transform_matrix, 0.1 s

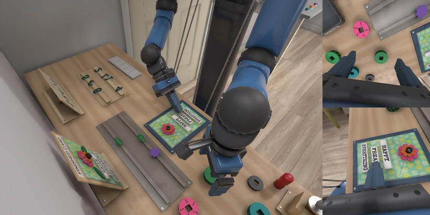R 311 78 31, 8 73 -68, 99 -11 0, 0. L 481 310 119, 1 0 -100, -69 -73 -1, 94. Camera 709 342 556, -50 -44 -74, -68 73 3
right matrix: 0.074 0.994 0.081 0.311 0.672 -0.110 0.733 0.078 0.737 0.000 -0.676 0.031; gripper: 0.000
left matrix: 0.728 -0.686 0.007 0.481 -0.686 -0.728 0.000 0.310 0.005 -0.005 -1.000 0.119; gripper: 0.094

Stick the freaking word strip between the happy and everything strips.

right matrix: 0.076 0.994 0.078 0.310 0.678 -0.109 0.727 0.072 0.731 -0.003 -0.682 0.033
